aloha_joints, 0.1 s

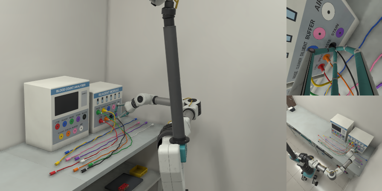R joints 72 111 -70 82 -71 32 -10, 528 -798 986, 76 -30 -58, -53 24 -81, 5, tips 0 -2 196, 8 9 199, -8 9 199. Torso joints 222. Base. Camera -3 1280 1660, 15 -96 -23, -98 -17 6
[1.260, 1.933, -1.215, 1.429, -1.237, 0.560, -0.177, 0.03, 0.000, -0.002, 0.196, 0.008, 0.009, 0.199, -0.008, 0.009, 0.199, 0.222, 0.000, 0.000, 0.000]

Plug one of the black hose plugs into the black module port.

[1.272, 1.944, -1.246, 1.445, -1.221, 0.526, -0.188, 0.00, 0.000, 0.001, 0.195, -0.005, -0.003, 0.194, 0.005, -0.003, 0.193, 0.222, 0.000, 0.000, 0.000]
